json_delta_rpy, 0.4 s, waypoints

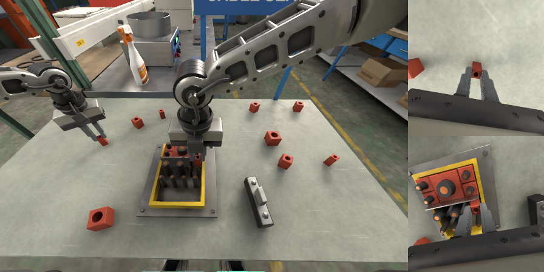R 333 18 93, 0 0 -100, -1 -100 0, 17. L 448 368 45, 1 0 -100, -51 86 0, 18. Base. Head 0 49. Camera 118 0 420, 66 0 -75, 0 -100 0

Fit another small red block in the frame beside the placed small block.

{"right": {"position": {"x": 0.0, "y": 0.0, "z": -10.0}, "rotation": {"roll": -0.1, "pitch": 0.0, "yaw": 0.0}, "grip": 0.08}, "left": {"position": {"x": 0.1, "y": -0.4, "z": 0.1}, "rotation": {"roll": 0.0, "pitch": 0.4, "yaw": 0.1}, "grip": 0.09}, "base": {"forward": -0.6, "left": 0.1, "turn_left": 0.0}}
